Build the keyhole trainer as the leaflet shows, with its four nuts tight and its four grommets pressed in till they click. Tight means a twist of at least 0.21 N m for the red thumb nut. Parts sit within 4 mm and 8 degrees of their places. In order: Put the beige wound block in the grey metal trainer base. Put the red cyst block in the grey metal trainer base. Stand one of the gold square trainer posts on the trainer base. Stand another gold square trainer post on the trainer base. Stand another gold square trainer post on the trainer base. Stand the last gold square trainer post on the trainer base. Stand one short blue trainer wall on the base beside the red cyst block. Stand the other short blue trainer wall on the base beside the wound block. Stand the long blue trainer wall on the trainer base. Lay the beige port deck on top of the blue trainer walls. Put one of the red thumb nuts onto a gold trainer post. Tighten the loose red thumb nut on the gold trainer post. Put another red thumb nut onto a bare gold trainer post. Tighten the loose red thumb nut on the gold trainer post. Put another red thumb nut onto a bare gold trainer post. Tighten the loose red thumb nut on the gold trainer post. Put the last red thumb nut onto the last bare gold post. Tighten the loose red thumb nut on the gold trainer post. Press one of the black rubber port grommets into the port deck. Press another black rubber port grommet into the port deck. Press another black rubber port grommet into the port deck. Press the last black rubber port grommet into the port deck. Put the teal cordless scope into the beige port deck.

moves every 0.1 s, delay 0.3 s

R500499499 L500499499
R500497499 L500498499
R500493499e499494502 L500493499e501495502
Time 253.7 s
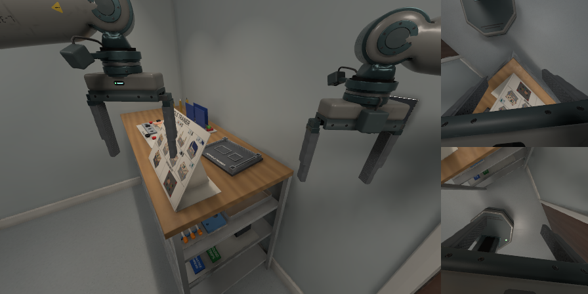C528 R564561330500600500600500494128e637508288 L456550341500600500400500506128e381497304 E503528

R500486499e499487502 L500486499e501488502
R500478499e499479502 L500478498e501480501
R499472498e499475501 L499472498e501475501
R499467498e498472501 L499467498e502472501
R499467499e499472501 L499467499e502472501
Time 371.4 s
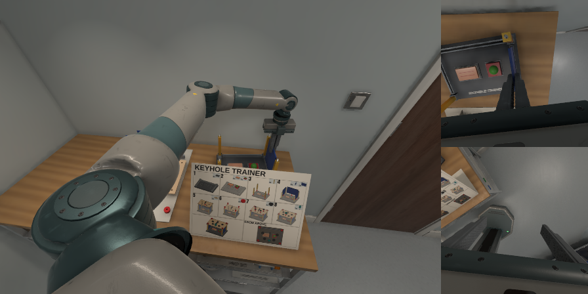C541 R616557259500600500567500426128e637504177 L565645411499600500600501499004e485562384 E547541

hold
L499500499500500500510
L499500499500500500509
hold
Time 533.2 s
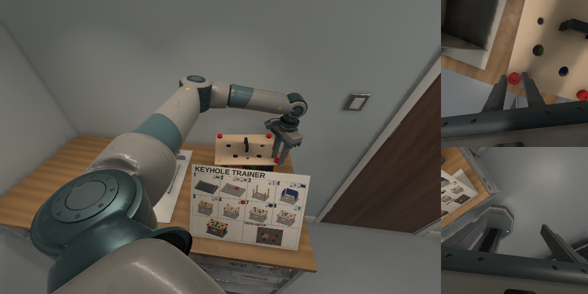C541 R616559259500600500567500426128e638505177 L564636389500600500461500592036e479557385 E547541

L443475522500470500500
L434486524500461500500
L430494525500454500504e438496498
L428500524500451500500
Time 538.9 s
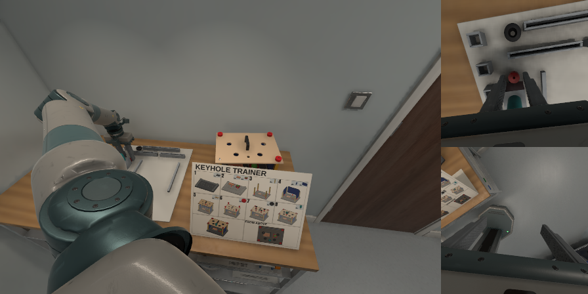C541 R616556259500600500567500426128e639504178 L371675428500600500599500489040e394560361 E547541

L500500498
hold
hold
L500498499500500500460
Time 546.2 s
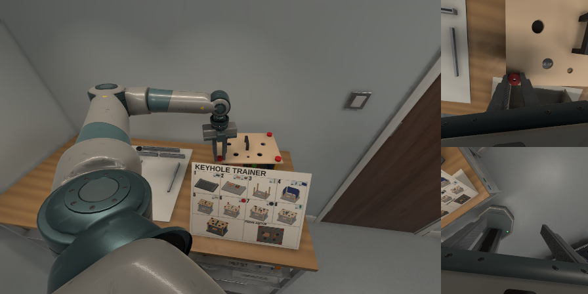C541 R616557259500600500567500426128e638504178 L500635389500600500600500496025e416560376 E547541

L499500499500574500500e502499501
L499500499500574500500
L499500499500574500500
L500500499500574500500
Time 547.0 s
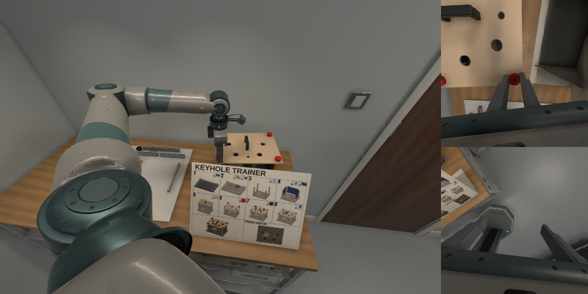C541 R616557259500600500567500426128e638504178 L500635389500600500489500401025e416560376 E547541

L500500499500574500500
L500500499500574500500
L500500499500574500500
L500499499500574500500
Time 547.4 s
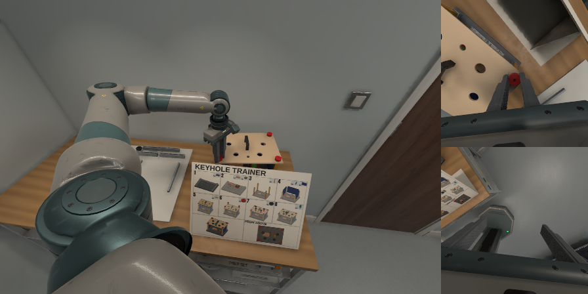C541 R616556259500600500567500426128e638504178 L500635389500600500420500440025e416559376 E547541

L500499499500574500500
L500499499500574500500
L500499499500574500500e501499501
L500499499500570500500
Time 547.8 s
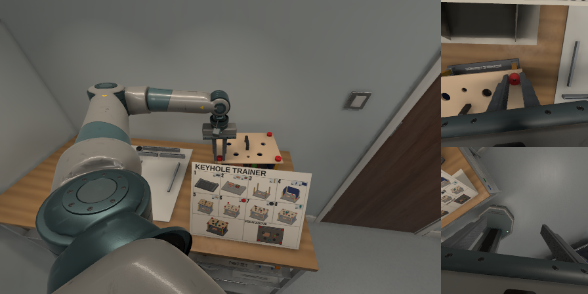C541 R616556259500600500567500426128e638504178 L500635389500600500401500517025e416560376 E547541

L500499499500551500500
L500499499500530500511
hold
L500499499501501500500
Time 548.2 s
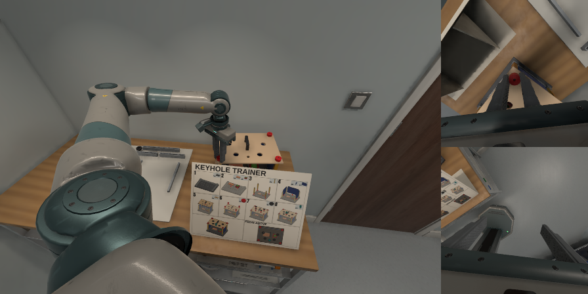C541 R616557259500600500567500426128e638504178 L500635389500600500443500582025e416560376 E547541

L500499499501479500500
L500499499501457500500
L499499499500440500500e501499501
L499499498500432500500
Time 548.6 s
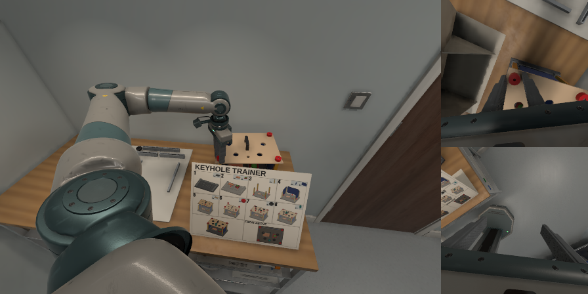C541 R616557259500600500567500426128e638504178 L500635389500600500456500590036e416560376 E547541

L499499498500429500500
L500499498500428500500
L500499498500428500500
L500499499500428500500
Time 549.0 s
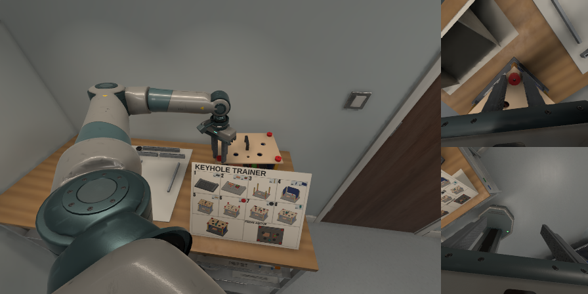C541 R616556259500600500567500426128e638504178 L500635389500600500412500547036e416559376 E547541

L500499499501428500500e501499501
L500499499501428500500
L500499499501428500500
L500498499500429499500
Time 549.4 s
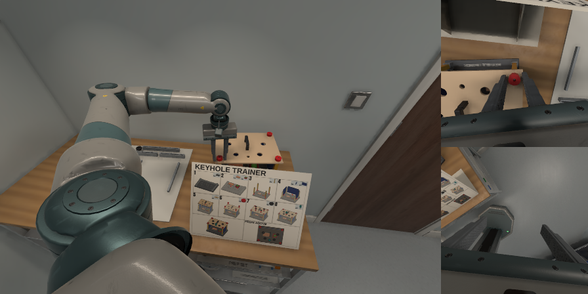C541 R616556259500600500567500426128e638504178 L500635389500600500405499469036e416560376 E547541

L500499499500429499500
L499499499500428500500
L499499498500428500500
L500499498500428500500e501498501
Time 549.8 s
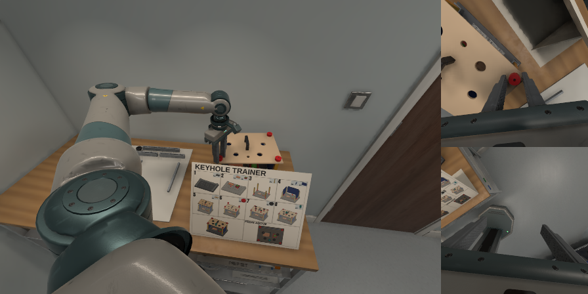C541 R616556259500600500567500426128e638504178 L500635389500600500455500411036e416560376 E547541

L500498498501428500500
L500498499501428500500
L500499499500428500500
L500499499500428500500
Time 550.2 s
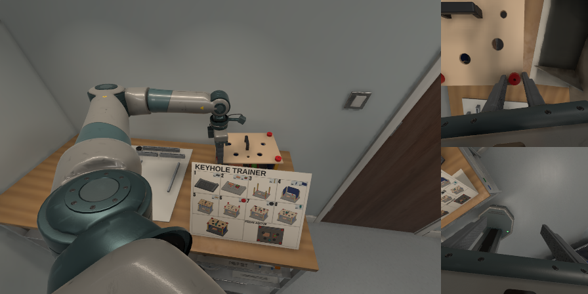C541 R616556259500600500567500426128e638504178 L500635389500600500532500405036e416560376 E547541

L499499499500428500500
L500499499500428500500
L500499499500428500500
L500499498500428500500e502500501
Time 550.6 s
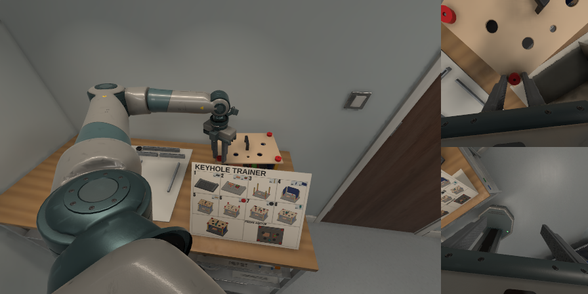C541 R616557259500600500567500426128e638504178 L500635389500600500590500457036e416560376 E547541

L500499498500428500500
L500499498501432500500
L499499499500451501500
L499499499500472500500
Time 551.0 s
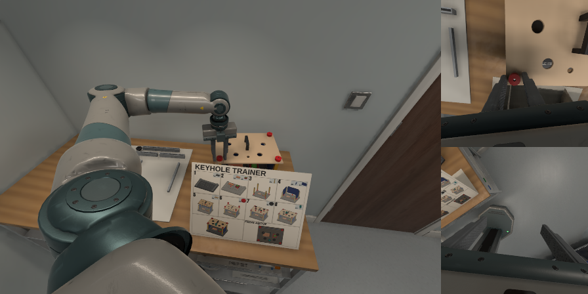C541 R616557259500600500567500426128e638504178 L500635389500600500594500534036e416561376 E547541

L500498499500488500500
L500499499500496500464
hold
hold
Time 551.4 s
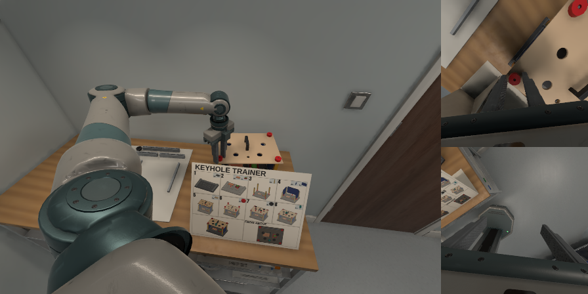C541 R616557259500600500567500426128e638504178 L500636389500600500565500576036e416561376 E547541

hold
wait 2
L500499499500522500500
L500499499500544500500
L500499498500561500500e501499501
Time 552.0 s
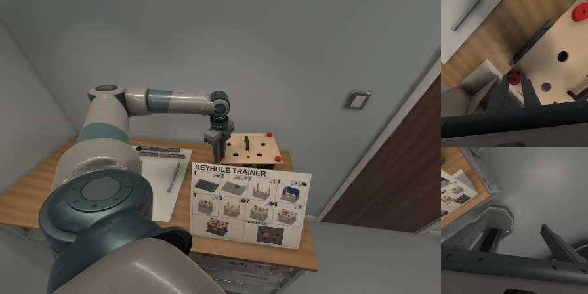C541 R616557259500600500567500426128e638504178 L500636389500600500563500578027e416561376 E547541

L500499498500568500500
L500499498500571500500
L500499498500572500500
L500499498500572500500
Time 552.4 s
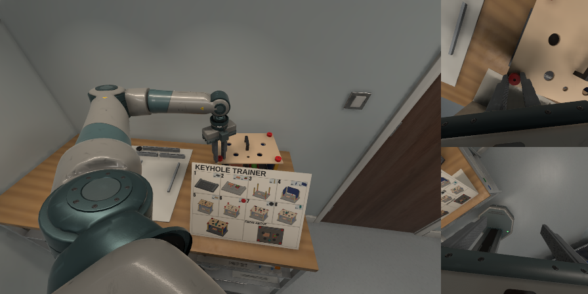C541 R616557259500600500567500426128e638504178 L500636389500600500594500533027e416561376 E547541

L499499499500572500500e501499501
L499499499500572500500
L499499499500572500500
L499499499500572500500
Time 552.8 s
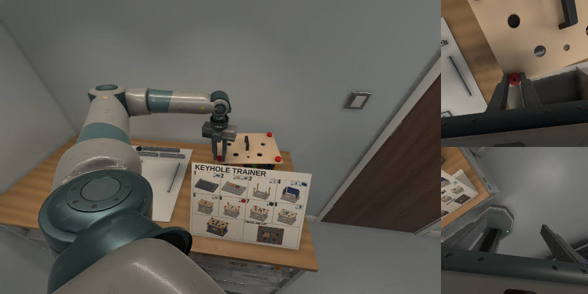C541 R616557259500600500567500426128e638504178 L500636389500600500590500456027e416561376 E547541

L500499499500572500500
L500499499500572500500e503497502
L500498499500572500500
L499498499500572500500
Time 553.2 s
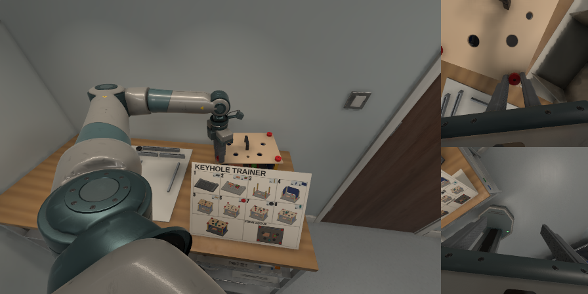C541 R616556259500600500567500426128e638504178 L500635389500600500531500405027e416561376 E547541

L499498499500572500500
L499498499500572500500
L499498499500572500500
L500498499500572500500
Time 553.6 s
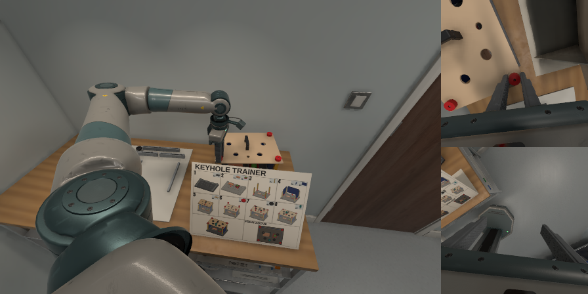C541 R616556259500600500567500426128e638504178 L500635389500600500454500411027e416560376 E547541

L500498499500572500500
L500498499500572500500e501498501
L500498499500572500500
L500498499500572500500
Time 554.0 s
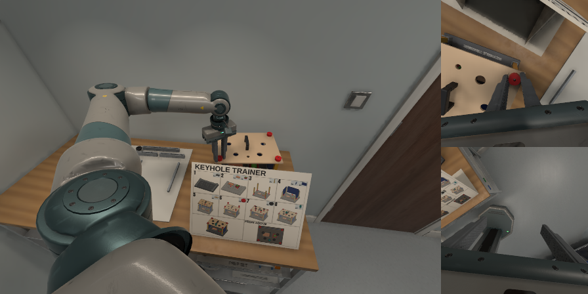C541 R616556259500600500567500426128e638504178 L500635389500600500404500471027e416560376 E547541

L500498499500572500500
L500498499500572500500
L500498499500568500500
L500498499500549500500
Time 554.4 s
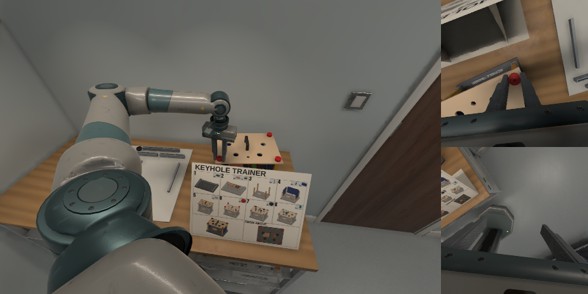C541 R616557259500600500567500426128e638504178 L500636389500600500412500548027e416560376 E547541

L500498499500528500510
L500498499500512500509
hold
hold
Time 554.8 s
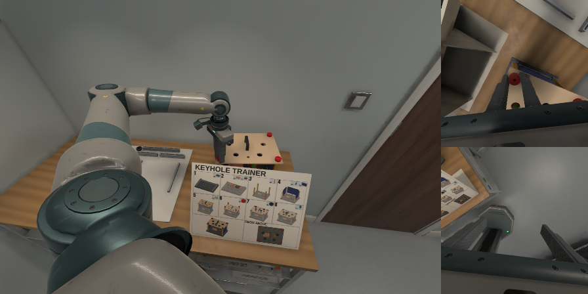C541 R616557259500600500567500426128e638504178 L500636389500600500455500589035e416560376 E547541

L499499498500497500500
L499499498500478500500e501498501
L499499498500457500500
L500499498501440500500
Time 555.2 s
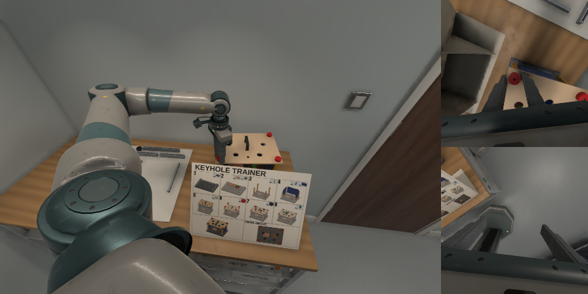C541 R616557259500600500567500426128e638504178 L500636389500600500457500591036e416560376 E547541

L500499499501432500500
L500499499500429500500
L500499499500429500500e501500501
L500499498500428500500
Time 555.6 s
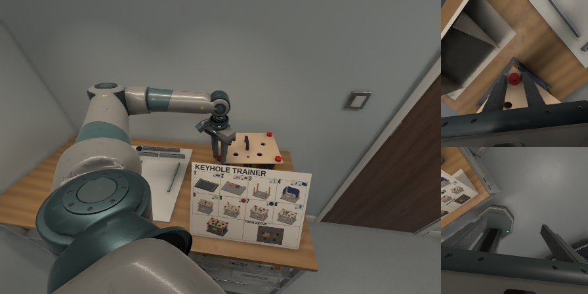C541 R616557259500600500567500426128e638504178 L500635389500600500416500555036e416560376 E547541

L500499498500428500500
L500498498500428500500
L499499499500428500500
L499499499500428500500e502499501
